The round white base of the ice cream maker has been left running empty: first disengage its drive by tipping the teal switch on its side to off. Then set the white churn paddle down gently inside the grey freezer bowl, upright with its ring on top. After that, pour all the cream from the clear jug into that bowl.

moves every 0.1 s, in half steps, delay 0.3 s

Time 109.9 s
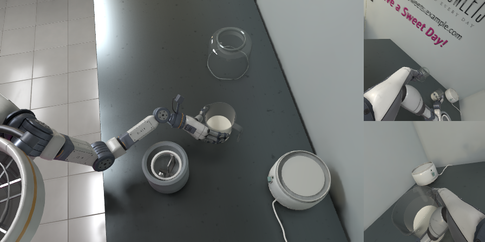C563 R526769377575548546552501415096t515474615i521616618m504611622r488613618l472609599e422748338 L388652436571538441441486421096t515512623i521394624m504394625r487393622l472396602e307691448

Rt501524509i500487505m500492501
Rt502532508i500483505m500489501
Rm500487502
Rt501526505i500481506m500482503r500497501l500498502
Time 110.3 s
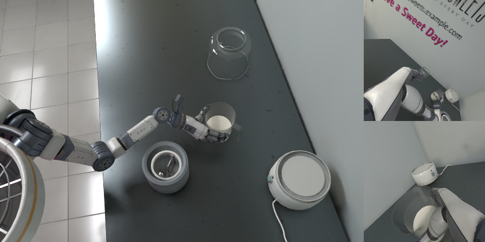C563 R526769377575548546552501415096t515479618i521613619m504610623r488608621l472604602e422748338 L388652436571538441441486421096t515512623i521394624m504394625r487393622l472396602e307691448

Rt499526504m500481503r500496501
Ri499480506r500494502
Rt499526504
hold
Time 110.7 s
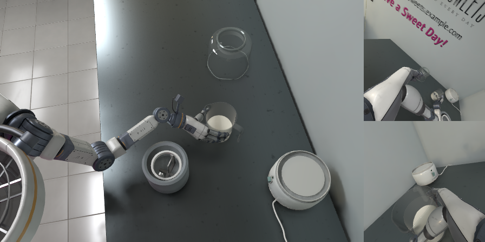C563 R526769377575548546552501415096t516486621i521612619m504610624r488608621l472605602e422748338 L388652436571538441441486421096t515512623i521394624m504394625r487393622l472396602e307691448

R500486500
R500460500
R501432494500498498500t499525504i500480506r501494501
R496414482499496494500e507500476
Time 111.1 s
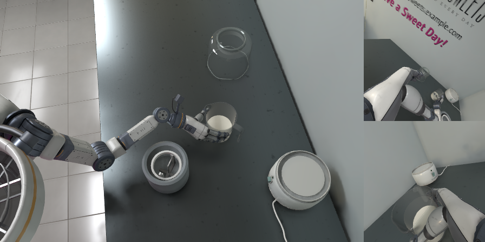C563 R526769377575548546552501415096t516485621i520612620m504610624r487607622l472604603e422748338 L388652436571538441441486421096t515512623i521394624m504394625r487393622l472396602e307691448

R489418459494490491500t499524503m502480502e500504447
R481434437489484486500e489508416
R475458417485480481500e473506391
R471480410484478477500t498522503i500479506r501494502e460496380
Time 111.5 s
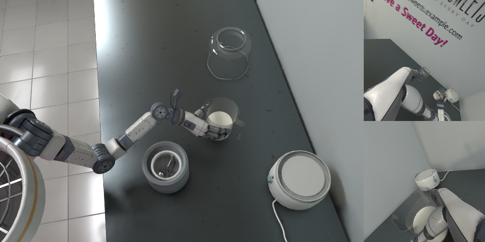C563 R525755375574547548554499416096t515486621i520612620m503610624r487608621l472604603e422748336 L388652436571538441441486421096t515512623i521394624m504394625r487393622l472396602e307691448

R470494406484476477500e452486378
R470498406484476477500e446476387
R471500408484476477500e439470405
R471500408483476477500t497521503i500478506r501492502e436472428
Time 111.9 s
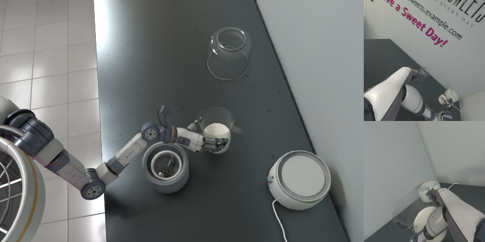C563 R520747358572543554566481427096t515486622i520613620m503611624r487608621l472604603e417749314 L388652436571538441441486421096t515512623i521394624m504394625r487393622l472396602e307691448

R471502410483476477500e434480453
R473500416484476477500e438494481
R476500430487480480500
R480500447491486486500t496521503m502478503
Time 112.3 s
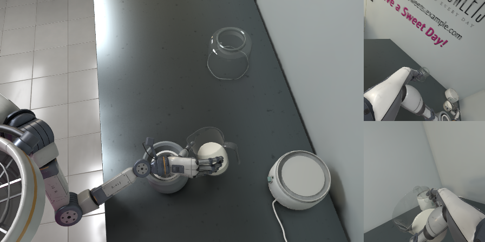C563 R513747339568539562573461444096t515486622i520613620m503611624r487608621l472604603e404743293 L388652436571538441441486421096t515512623i521394624m504394625r487393622l472396602e307691448

R487498472494492491500
hold
hold
Rm502478502r502492502
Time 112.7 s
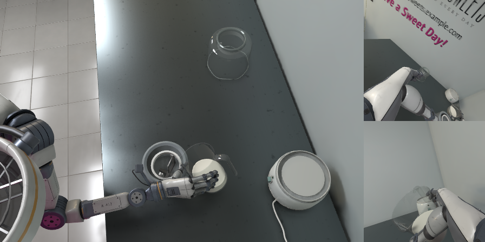C563 R509747325564537568574448458096t515485622i520613620m503610625r487608621l472604603e394742290 L388652436571538441441486421096t515512623i521394624m504394625r487393622l472396602e307691448

R500498500
R498496500501500496500
R493490504499498488500e492520535
R487484507498494480500t497521503i500478506r501491502e487530552
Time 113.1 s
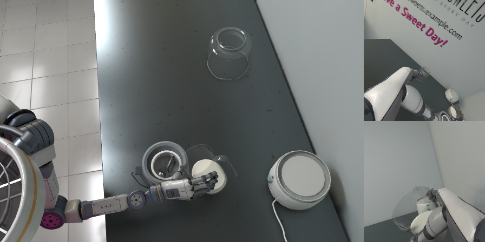C563 R508747325564537568574447459096t515485622i520613620m503610625r487608621l472604603e394742290 L388652436571538441441486421096t515512623i521394624m504394625r487393622l472396602e307691448

R481480508496494474500e488534564
R479478509495494470500e490530566
R479478509495494468500e497524560
R483482506495494470500e503518549
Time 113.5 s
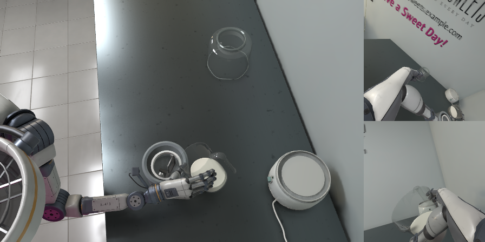C563 R507745325565531569570439462096t515485622i520612620m503610625r487607621l472604603e392745297 L388652436571538441441486421096t515512623i521394624m504394625r487393622l472396602e307691448

R487486505497494476500e508512535
R491492504496496480500
R495496503494498481500
R497498503492500481500
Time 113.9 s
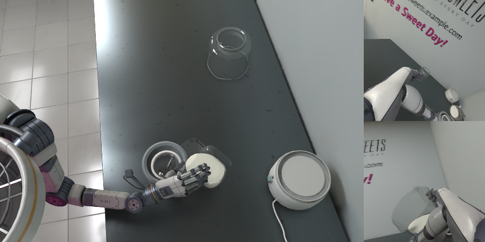C563 R503741327568520570557424467096t515485622i520612620m503610625r487607621l472604603e391751309 L388652436571538441441486421096t515512623i521394624m504394625r487393622l472396602e307691448

R497496503492500481500
R496496501494500481500
R497496503494500483500t496522503r501490503
R497494503494500483500
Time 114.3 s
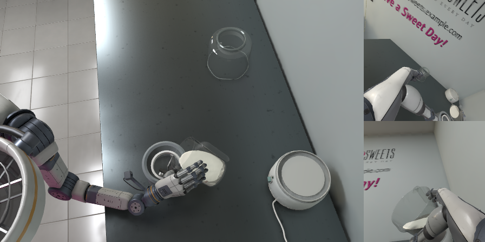C563 R501740327570515570546416472096t516485622i520612620m503610625r487607621l472604603e393752314 L388652436571538441441486421096t515512623i521394624m504394625r487393622l472396602e307691448

R495492503494500483500
R494494501492500483500
R494494501492500483500
R495492503492500483500
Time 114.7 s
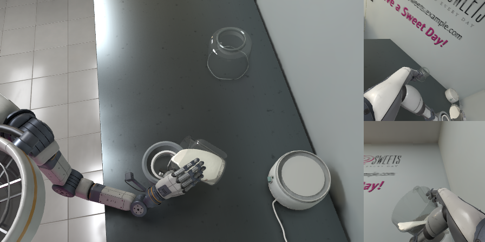C563 R501739327571509569535410476096t516485622i520612620m503610625r487607622l472604603e396753317 L388652436571538441441486421096t515512623i521394624m504394625r487393622l472396602e307691448

R495492503494500483500
R495494503494500483500
R493494504494500483500
R493494504492498483500
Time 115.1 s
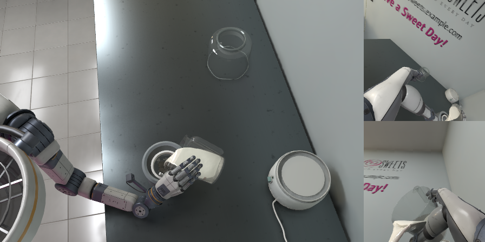C563 R500738328572506569526405481096t516485622i520612620m504610625r487607622l472604603e398753318 L388652436571538441441486421096t515512623i521394624m504394625r487393622l472396602e307691448

R492494502492498483500
R494492501493500485500
R493488504494500483500e510500508
R493484504494500483500e512500508
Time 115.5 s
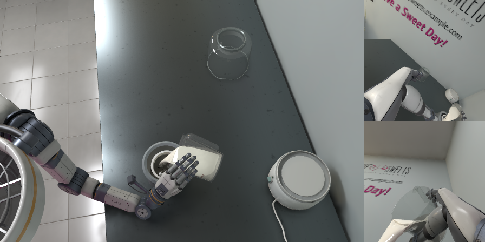C563 R498737329572500569513402487096t516485622i520612620m504610625r487607622l472604603e401753318 L388652436571538441441486421096t515512623i521394624m504394625r487393622l472396602e307691448

R493482504492500483500e509500504
R491480504492500481500e508498500
R491480504492500481500
R491478504492500481500
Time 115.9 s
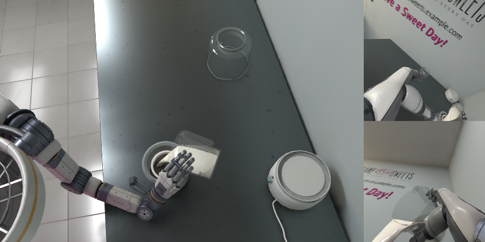C563 R497734329572495569501400492096t516485622i520612620m504610625r487607622l472604603e403753319 L388652436571538441441486421096t515512623i521394624m504394625r487393622l472396602e307691448

R489474505491500479500
R487468505490500476500
R487466505490500474500t494523503r501491502
R487466505490500474500
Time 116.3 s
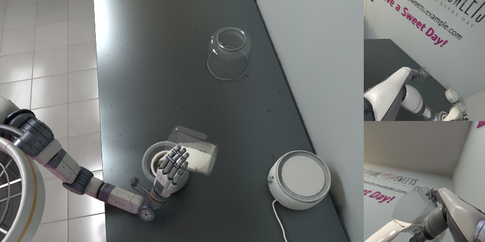C563 R495730330571490569487401499096t516485622i521612620m504610625r487607622l472604603e405752319 L388652436571538441441486421096t515512623i521394624m504394625r487393622l472396602e307691448

R485466506488500474500
R485468506488500476500
R489474505491500479500
R493480504494500485500
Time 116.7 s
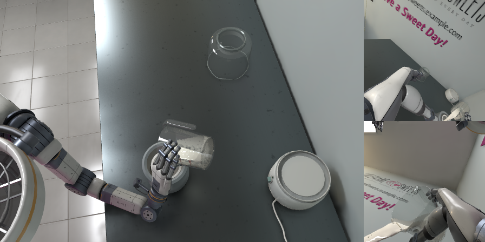C563 R491722332569482570468405507096t516485622i521612620m504610625r488607622l472604603e407752318 L388652436571538441441486421096t515512623i521394624m504394625r487393622l472396602e307691448

hold
R498496500500500498500
hold
hold
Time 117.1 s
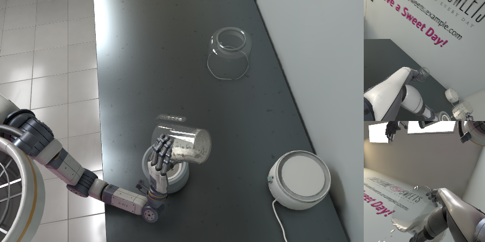C563 R489717333566477572456411512096t516485622i521612620m504610625r488607622l472604603e409751316 L388652436571538441441486421096t515512623i521394624m504394625r487393622l472396602e307691448

hold
hold
hold
R500500500
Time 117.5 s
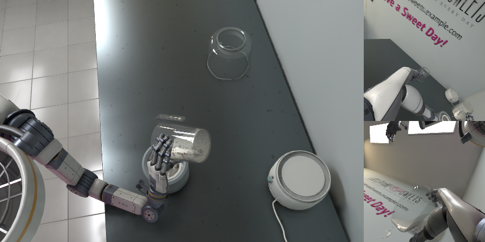C563 R489717333566477572456411513096t516485622i521612620m504610625r488607622l472604603e409751316 L388652436571538441441486421096t515512623i521394624m504394625r487393622l472396602e307691448

hold
hold
hold
hold
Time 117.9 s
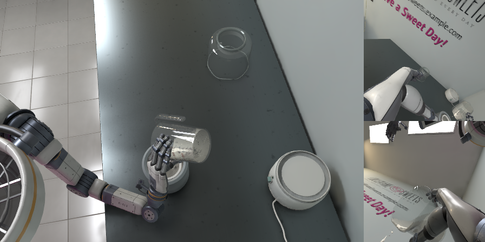C563 R489717333566477572456411512096t516485622i521612620m504610625r488607622l472604603e409751316 L388652436571538441441486421096t515512623i521394624m504394625r487393622l472396602e307691448

hold
Ri501478506r501492502
hold
hold
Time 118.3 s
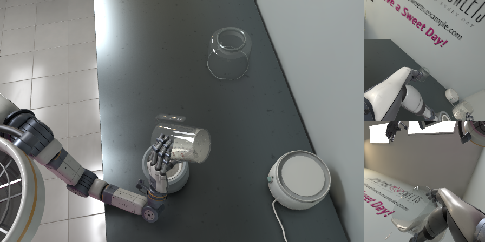C563 R489717333566477572456411512096t516485622i521612620m504610625r488607622l472604603e409751316 L388652436571538441441486421096t515512623i521394624m504394625r487393622l472396602e307691448

hold
hold
hold
hold
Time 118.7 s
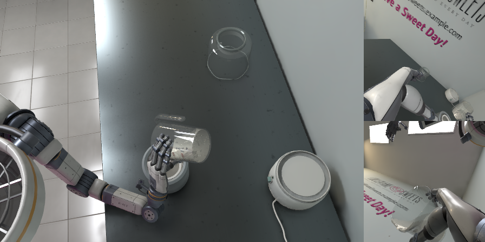C563 R489717333566477572456411512096t516485622i522612620m505610625r488607622l472604603e409751316 L388652436571538441441486421096t515512623i521394624m504394625r487393622l472396602e307691448

hold
hold
hold
hold
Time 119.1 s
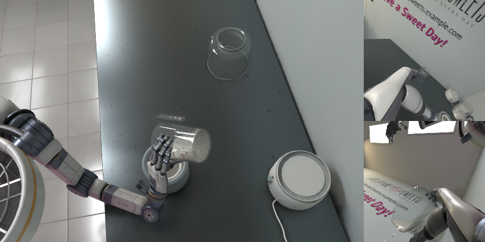C563 R489717333566477572456411513096t516485622i522612620m505610625r488607622l472604603e409751316 L388652436571538441441486421096t515512623i521394624m504394625r487393622l472396602e307691448

hold
hold
Rt496523503i500477506
hold
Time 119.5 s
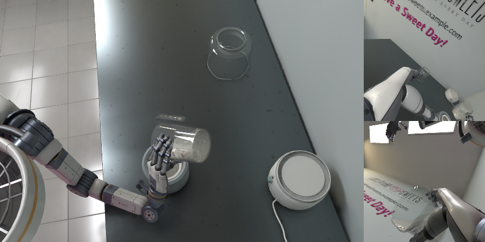C563 R489717333566477572456411513096t516485622i522612620m505610625r488607622l472604603e409751316 L388652436571538441441486421096t515512623i521394624m504394625r487393622l472396602e307691448

hold
hold
hold
hold
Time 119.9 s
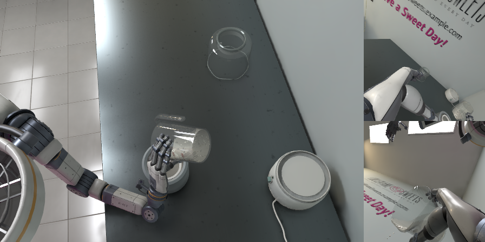C563 R489717333566477572456411513096t516485622i522612620m505610625r488607622l472604603e409751316 L388652436571538441441486421096t515512623i521394624m504394625r487393622l472396602e307691448

hold
hold
hold
hold
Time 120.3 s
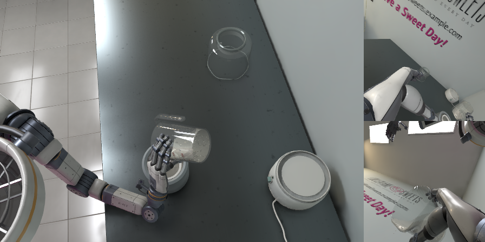C563 R489717333566477572456411513096t516485622i522612620m505610625r488607622l472604603e409751316 L388652436571538441441486421096t515512623i521394624m504394625r487393622l472396602e307691448

hold
hold
hold
Ri499476506
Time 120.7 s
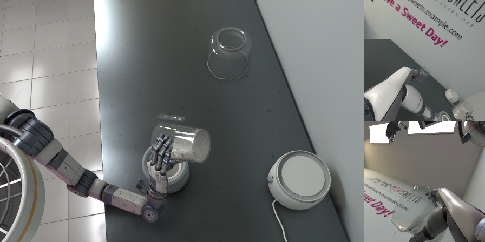C563 R489717333566477572456411513096t516485622i522612620m505610625r488607622l472604603e409751316 L388652436571538441441486421096t515512623i521394624m504394625r487393622l472396602e307691448

hold
hold
hold
hold
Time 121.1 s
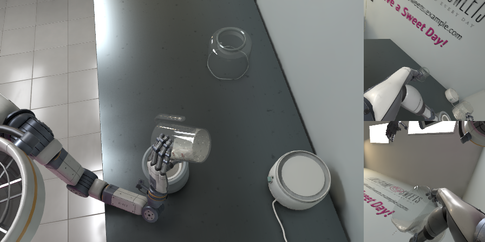C563 R489717333566477572456411512096t516485622i521612620m505610625r488607622l472604603e409751316 L388652436571538441441486421096t515512623i521394624m504394625r487393622l472396602e307691448

hold
hold
hold
hold
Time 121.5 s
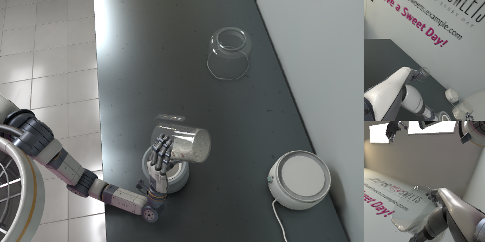C563 R489717333566477572456411513096t516485622i521612620m504610625r488607622l472604603e409751316 L388652436571538441441486421096t515512623i521394624m504394625r487393622l472396602e307691448

hold
hold
hold
hold
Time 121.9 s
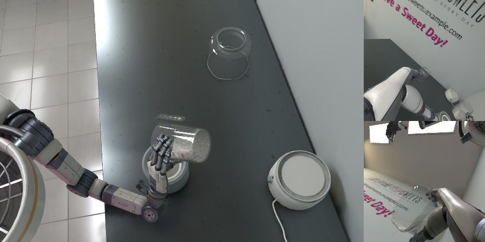C563 R489717333566477572456411513096t516485622i521612620m504610625r488607622l472604603e409751316 L388652436571538441441486421096t515512623i521394624m504394625r487393622l472396602e307691448

hold
hold
hold
hold
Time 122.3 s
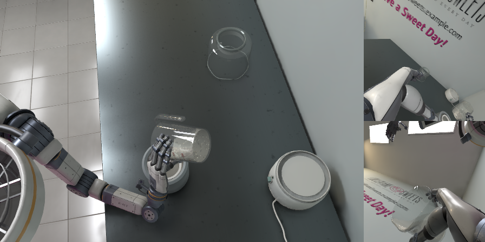C563 R489717333566477572456411513096t516485622i521612620m504610625r488607622l472604603e409751316 L388652436571538441441486421096t515512623i521394624m504394625r487393622l472396602e307691448

hold
hold
hold
R504510499504500507500
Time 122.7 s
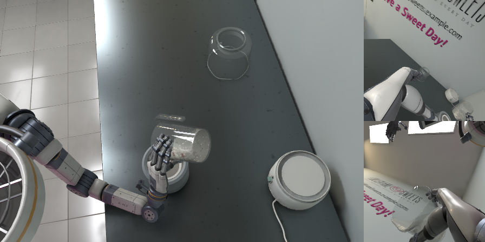C563 R489717333566477572456411513096t516485622i521612620m504610625r488607622l472604603e409751316 L388652436571538441441486421096t515512623i521394624m504394625r487393622l472396602e307691448

R509522496508500517500
R513532493512502526500e485506514
R515536493513502532500e481506517
R515538494513502532500
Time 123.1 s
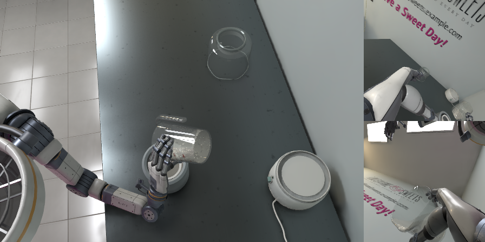C563 R490718332567479571460409511096t516485622i521612620m504610625r488607622l472604603e409751317 L388652436571538441441486421096t515512623i521394624m504394625r487393622l472396602e307691448

R515540494514502534500
R517542492516502533500
R517540492516502533500
R515534494514502534500
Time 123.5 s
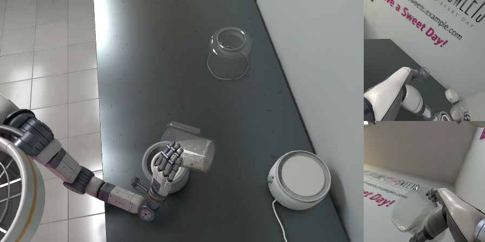C563 R493727331572487568482402501096t516485622i521612620m504610625r488607622l472604603e405752319 L388652436571538441441486421096t515512623i521394624m504394625r487393622l472396602e307691448

R513526495514502534500
R513518493514502534500
R513510493514500534500
R513506493516500533500
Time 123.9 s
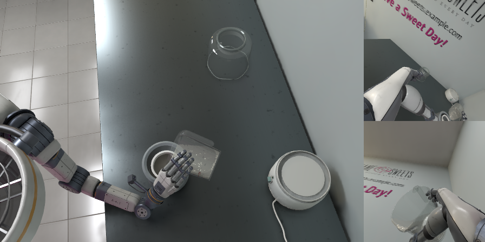C563 R497735329575499567507401490096t516485622i521612620m504610625r488607622l472604603e401753320 L388652436571538441441486421096t515512623i521394624m504394625r487393622l472396602e307691448

R511506493516502533500
R511508493514502534500
R513508493513500532500e484496477
R516508490515500531500e491492471
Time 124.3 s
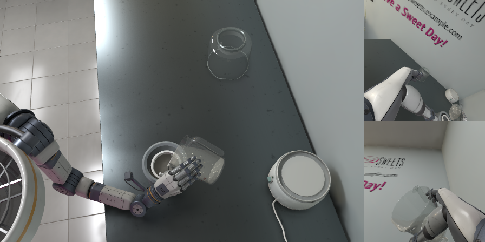C563 R500738327574510567532408478096t516485622i521612620m504610625r488607622l472604603e396753318 L388652436571538441441486421096t515512623i521394624m504394625r487393622l472396602e307691448

R516506490516500533500e493488459
R516508490514502534500
R516508490514502534500
R518504500516504533500
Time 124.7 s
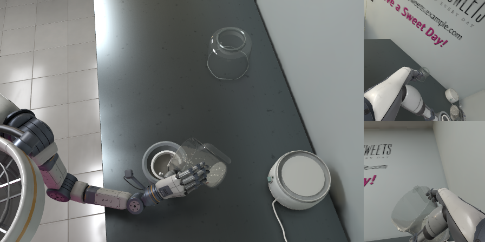C563 R503741326570520569554422468096t516485622i521612620m504610625r488607622l472604603e392752313 L388652436571538441441486421096t515512623i521394624m504394625r487393622l472396602e307691448

R520498516517508529500
R524488544518514527500
R526482568518520525500
R525484583517524523500
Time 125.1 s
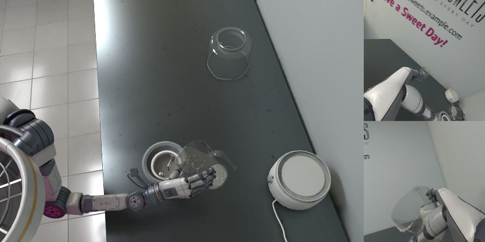C563 R507742326565529570570442459096t516485622i521612620m504610625r488607622l472604603e392747299 L388652436571538441441486421096t515512623i521394624m504394625r487393622l472396602e307691448

R525492584515524521500
R527496590515524521500e575518551
R527500592515524521500e571526578
R527504592515524521500e560530601
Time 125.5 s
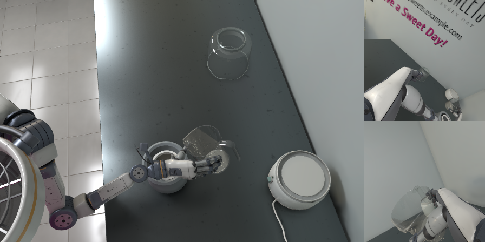C563 R513740341569531565572462442096t516485622i521612620m504610625r488607622l472604603e402741290 L388652436571538441441486421096t515512623i521394624m504394625r487393622l472396602e307691448

R525508593515524521500e551524618
R525518593515522521500e540514622
R524532587515520519500e529506617
R517548566511516514500e514500587
